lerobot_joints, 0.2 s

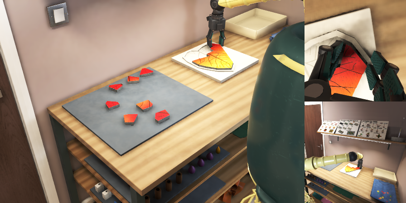R joints 111 56 46 70 -69 -70 -141, 823 -629 43, -1 0 -100, -55 -83 0, 58. Torso joints 596. Base. Camera -217 861 855, 60 -57 -56, -70 -71 -3
{"j1.pos": 110.8, "j2.pos": 56.4, "j3.pos": 45.8, "j4.pos": 70.4, "j5.pos": -69.2, "j6.pos": -70.0, "j7.pos": -140.7, "grip.pos": 52, "t1.pos": 595.8, "forward.pos": 0.0, "left.pos": 0.0, "turn_left.pos": 0.0}

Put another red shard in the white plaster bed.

{"j1.pos": 111.1, "j2.pos": 56.4, "j3.pos": 45.7, "j4.pos": 70.7, "j5.pos": -69.3, "j6.pos": -70.1, "j7.pos": -140.5, "grip.pos": 57, "t1.pos": 595.8, "forward.pos": 0.0, "left.pos": 0.0, "turn_left.pos": 0.0}
